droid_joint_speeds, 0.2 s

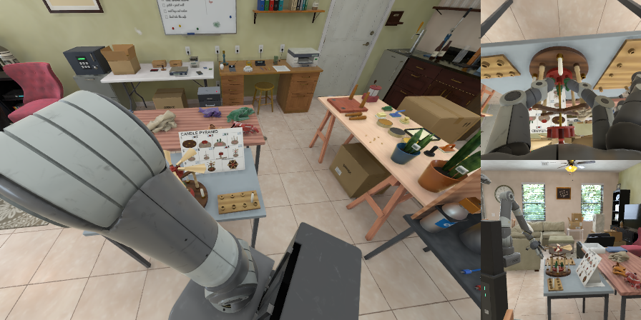R joints -41 12 -40 145 -69 23 28, 445 -95 174, 28 -41 -87, 87 49 5, 24, tips 0 -25 176, 30 124 157, 0 22 178, -30 124 157. Torso joints 750. Base. Head -61 44. Camera -20 86 863, 35 -62 -70, -87 -49 0

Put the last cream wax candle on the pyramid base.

[-0.02, -0.66, 0.16, -0.20, 0.43, 1.08, -0.97, 0.84, 0.000, 0.000, 0.000, 0.000, 0.000, 0.000, 0.000, 0.000, 0.000, 0.000, 0.000, 0.000, -0.001, 0.000, 0.000, 0.00, 0.00, 0.00]
